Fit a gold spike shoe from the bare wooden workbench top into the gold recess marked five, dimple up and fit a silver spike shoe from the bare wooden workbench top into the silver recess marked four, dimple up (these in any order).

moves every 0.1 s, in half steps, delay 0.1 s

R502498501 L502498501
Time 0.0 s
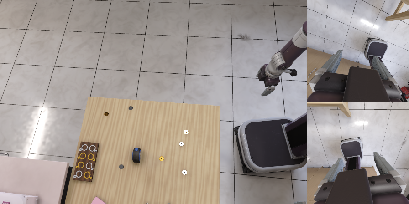C568 R621777379501600500493500600094e639653383 L628764231500600500493500600094e658653262

B502497499
B507490497
B513481495
L496496509 B519471492
B524462489
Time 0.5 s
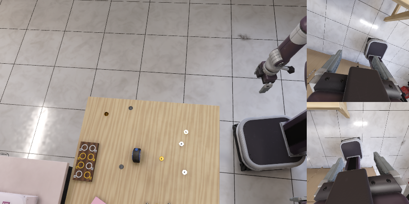C568 R617777387501600501495499600094e634653391 L621765238499600500494500600094e651653271

B528456487
B532451486
B534448485
B535445484
B534447484
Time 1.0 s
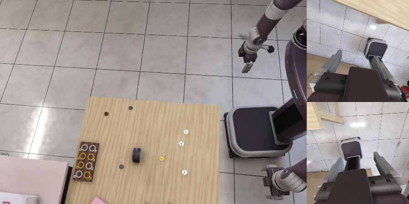C568 R599777419501600500500500600094e617653421 L596765270500600500500500600094e628653300

B533448485
B531452486
B527459488
B522467491
B516476493
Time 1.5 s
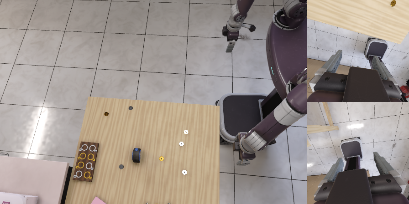C568 R586777448501600500505500600094e604652448 L575764299500600499505501600094e609653327

B509486495
B505493498
R504498495 B509495498
B519491496
R494502504 B532485493
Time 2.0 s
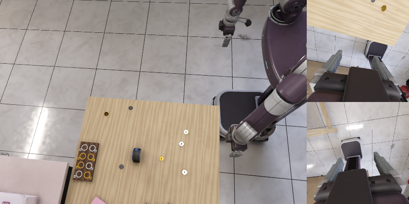C568 R582777453500600501507499600094e598653455 L569764305499600500506500600094e601653334

B542480491
B549477489
B552475488
B552475488
B547477490
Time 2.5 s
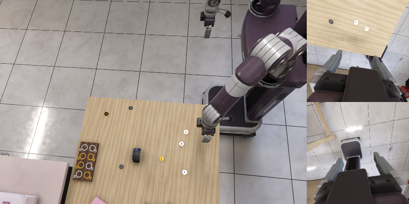C568 R557778472501600500511500599094e575653472 L537765324500600500510500599094e573653350

B539481491
B529486493
B517492496
B507497499
B505500500
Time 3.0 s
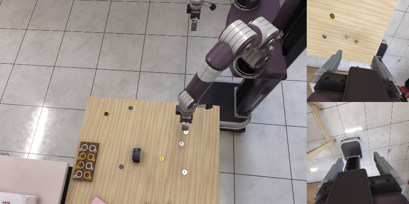C568 R545778482501600500513500599094e564652481 L523764335500600499512501599094e559653360

B510501500
B518501501
B525501501
B531501500
B537500500
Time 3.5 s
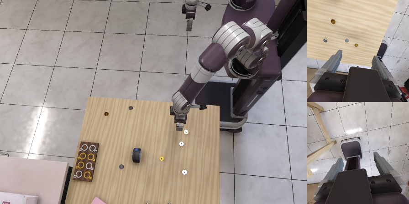C568 R534777482501600500513500599094e552653482 L512764335500600500512500599094e548653360

B542500501
B546501501
B551502501
B555501501
B559501501
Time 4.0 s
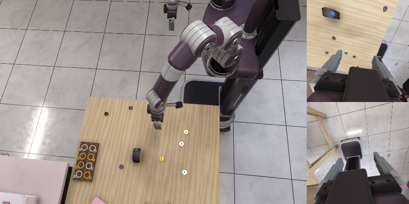C568 R508777484501600500512500599094e525653484 L486764337500600500512500599094e521653363

B562501500
B564501500
B567502501
B567502501
B567501501
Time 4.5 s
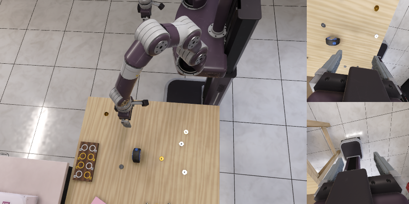C568 R472777488501600500512500599094e490653488 L450764340500600500512500599094e486653366

B567501501
B567502501
B566501501
B562501501
B560501501
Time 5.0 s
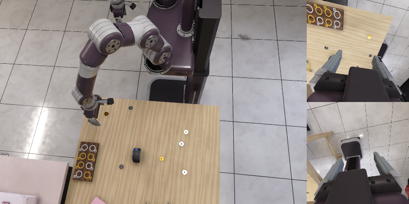C568 R435777491501600500512500599094e453653491 L414765344500600500511500599094e450653369

B557501501
B552501501
B549501500
B543501500
B539501501
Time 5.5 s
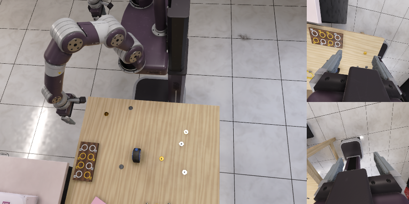C568 R407777494501600500511500599094e425653493 L386765346500600500511500599094e422653372

B533501501
B527501500
B521500500
B514500500
B507500500
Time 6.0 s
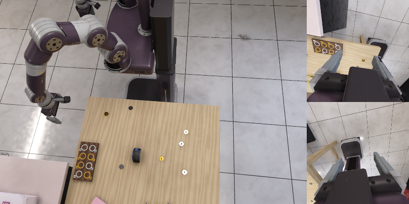C568 R393777495501600500511500599094e411653495 L373765347500600500511500599094e409653373

hold
hold
hold
hold
hold
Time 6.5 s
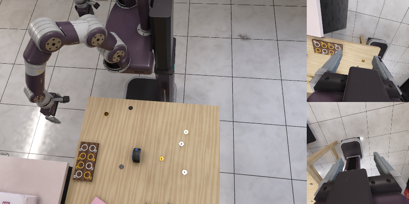C568 R393777495501600500511500599094e411653495 L373764347500600500511500599094e408653373

L520514508500504496460
L546532515497506490460
L565550520498508488465
L574560526498508488500
L576566527497508490500
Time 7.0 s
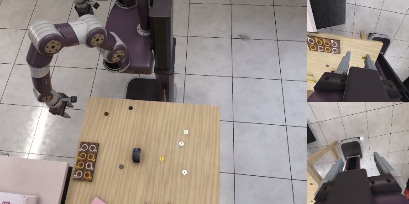C568 R393777495501600500511500599094e411653495 L385775351508600499516500599044e406657371

L576568527496508490500
L576568527496508488500
L576568527498508488500
L577566528498508488500
L577560528496508488500
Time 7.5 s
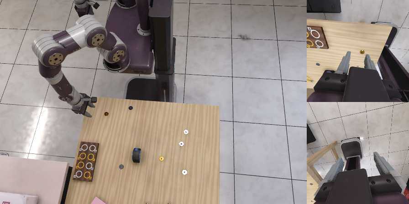C568 R393777495501600500511500599094e411653495 L406795358518598496524500597044e405670368

L568554524496508490500
L555548518497508490500
L532540511499504493500
L510532502
L500518500
